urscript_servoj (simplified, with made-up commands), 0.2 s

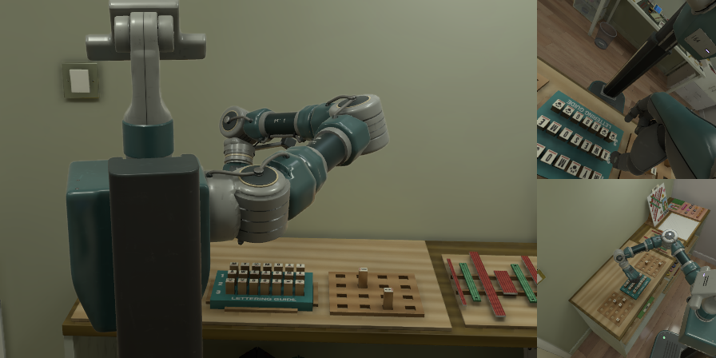R joints 105 46 -113 88 -51 99 52, 466 -204 156, 4 1 -100, -97 25 -3, 34, tips 15 13 124, 15 80 126, 6 44 74, -10 40 65, -21 39 59. Torso joints 661. Base. Camera -1240 45 830, 94 -17 -31, -17 -98 0
servoj([1.8275, 0.8004, -1.9673, 1.5338, -0.8890, 1.7325, 0.9127])
rq_move(165)
set_thumb([0.015, 0.013, 0.124])
set_index([0.015, 0.080, 0.126])
set_middle([0.006, 0.044, 0.074])
set_ring([-0.010, 0.040, 0.065])
set_little([-0.021, 0.039, 0.059])
set_torso([0.661])
set_base([0.000, 0.000, 0.0000])

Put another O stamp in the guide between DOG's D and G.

servoj([1.8344, 0.7193, -1.9404, 1.4496, -0.8547, 1.7649, 0.9261])
rq_move(164)
set_ring([-0.010, 0.040, 0.066])
set_base([0.000, 0.000, -0.0001])
